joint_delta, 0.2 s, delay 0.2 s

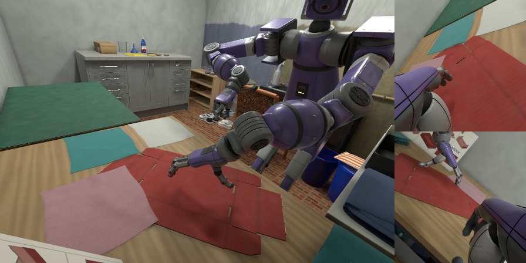R joints 89 59 -98 139 12 -68 81, 414 -121 92, 17 4 -99, 95 26 17, 22, tips 17 21 106, 17 73 107, 6 44 74, -10 40 66. L joints 86 14 -53 39 76 -56 -44, 668 89 36, 0 0 -100, -60 80 0, 96, tips 15 36 106, 21 -130 107, 4 -130 109, -13 -131 104. Torso joints 443. Base. Camera 934 393 406, -54 -70 -46, -81 57 8

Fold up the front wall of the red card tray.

R500500500500500500500501t500500500i499500500m500500500r500500500 L489485511461509519460500t500500501i500501500m500500500r500500500 B500500500
